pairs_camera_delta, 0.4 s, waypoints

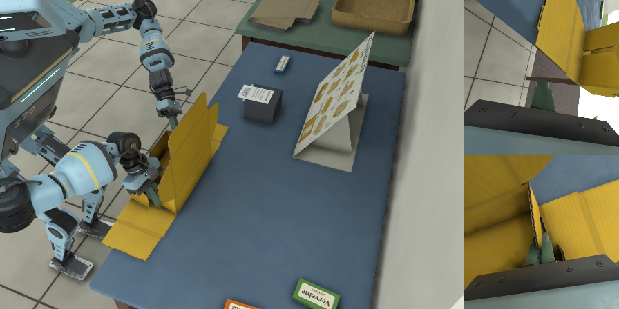R -217 135 1187, 35 78 52, -50 63 -59, 4. L -199 -75 1456, 29 95 -6, -27 2 -96, 0. Base. Camera 1755, -1 -68 -73

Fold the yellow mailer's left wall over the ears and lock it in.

R: position x=+0 y=+10 z=+10 rotation rx=+0.0 ry=-0.3 rz=-0.4 grip=-4 | L: position x=+30 y=+5 z=-18 rotation rx=+0.5 ry=-0.3 rz=-0.4 grip=+1 | base forward=+0 left=+0 turn_left=+0.0
